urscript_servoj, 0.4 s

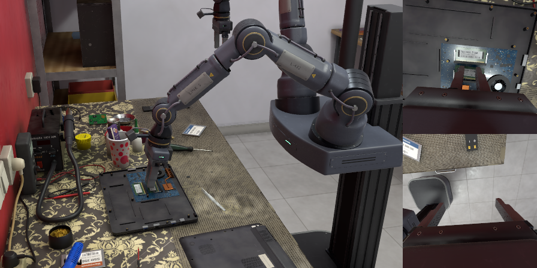R joints 52 1 -3 98 -13 65 -51, 243 -542 256, 0 0 -100, 0 -100 0, 110. L joints -18 67 -19 70 -9 36 20, 637 112 34, 23 2 -97, 7 -100 0, 24. Torso joints 499. Base. Camera 782 1362 747, -21 -89 -41, -97 23 1
servoj([0.9075, 0.0193, -0.0481, 1.7149, -0.2197, 1.1282, -0.8889]) # right
rq_move(0) # right
servoj([-0.3182, 1.1609, -0.3380, 1.2147, -0.1502, 0.6272, 0.3510]) # left
rq_move(200) # left
set_torso([0.499])
set_base([0.000, 0.000, 0.0000])

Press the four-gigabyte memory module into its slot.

servoj([0.9070, 0.0197, -0.0476, 1.7144, -0.2200, 1.1285, -0.8880]) # right
servoj([-0.3263, 1.1675, -0.3509, 1.2358, -0.1558, 0.5790, 0.3650]) # left
